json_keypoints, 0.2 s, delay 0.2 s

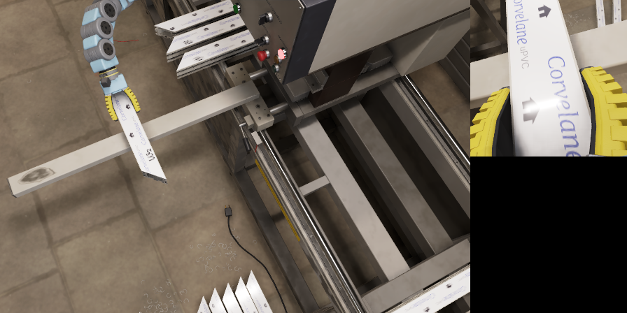R 366 -302 962, 79 -1 -61, -1 -100 0, 60. Base. Camera 1108 -342 2293, -31 21 -93, 45 89 5
{"arm": {"points": [271.6, -301.5, 1035.4, 366.6, -262.1, 961.8, 366.0, -342.2, 961.7]}, "base": [0.0, 0.0, 0.000]}

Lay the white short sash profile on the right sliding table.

{"arm": {"points": [272.5, -301.5, 1044.7, 367.5, -266.8, 971.2, 367.0, -337.3, 971.1]}}
